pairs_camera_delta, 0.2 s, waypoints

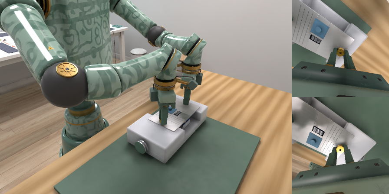R 58 72 686, 0 86 51, 12 50 -86, 22. L 160 10 795, 0 86 50, 31 -48 82, 22. Base. Camera 513, 0 -86 -51

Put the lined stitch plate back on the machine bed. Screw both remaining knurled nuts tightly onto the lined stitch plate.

R: position x=+0 y=+0 z=+1 rotation rx=-0.1 ry=+22.9 rz=+13.5 grip=-11 | L: position x=+0 y=+0 z=+0 rotation rx=-0.1 ry=+22.9 rz=+13.6 grip=-11 | base forward=+0 left=+0 turn_left=+0.0
